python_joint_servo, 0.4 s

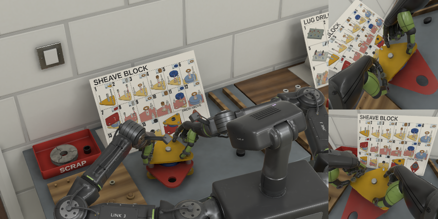R joints 100 16 -88 112 -123 67 -66, 434 130 96, -1 56 -83, 100 4 2, 49, tips 19 3 124, 15 89 124, 7 44 74, -10 40 66, -22 39 60. L joints 90 71 -70 123 86 -74 26, 424 238 84, 0 0 -100, -88 47 0, 12, tips 18 -28 107, 17 -65 108, 6 -44 66, -10 -42 58, -22 -40 52. Torso joints 306. Base. Camera -752 471 1178, 78 -19 -60, -28 -96 -5
right.servo_j([1.743, 0.287, -1.532, 1.959, -2.155, 1.162, -1.143])
right.gripper.move(0.049)
right.move_thumb(0.019, 0.003, 0.124)
right.move_index(0.015, 0.089, 0.124)
right.move_middle(0.007, 0.044, 0.074)
right.move_ring(-0.010, 0.040, 0.066)
right.move_little(-0.022, 0.039, 0.060)
left.servo_j([1.569, 1.243, -1.215, 2.153, 1.497, -1.284, 0.448])
left.gripper.move(0.012)
left.move_thumb(0.018, -0.028, 0.107)
left.move_index(0.017, -0.065, 0.108)
left.move_middle(0.006, -0.044, 0.066)
left.move_ring(-0.010, -0.042, 0.058)
left.move_little(-0.022, -0.040, 0.052)
torso.move(0.306)
base.move(0.000, 0.000, 0.000)

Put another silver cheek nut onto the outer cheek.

right.servo_j([1.724, 0.273, -1.556, 1.957, -2.165, 1.172, -1.129])
right.gripper.move(0.047)
right.move_thumb(0.012, 0.002, 0.124)
right.move_index(0.011, 0.086, 0.124)
right.move_little(-0.021, 0.039, 0.060)
left.servo_j([1.582, 1.218, -1.218, 2.202, 1.411, -1.341, 0.644])
left.gripper.move(0.011)
left.move_thumb(0.017, -0.028, 0.107)
left.move_index(0.017, -0.066, 0.108)
left.move_middle(0.006, -0.043, 0.074)
left.move_ring(-0.010, -0.041, 0.064)
left.move_little(-0.022, -0.039, 0.058)
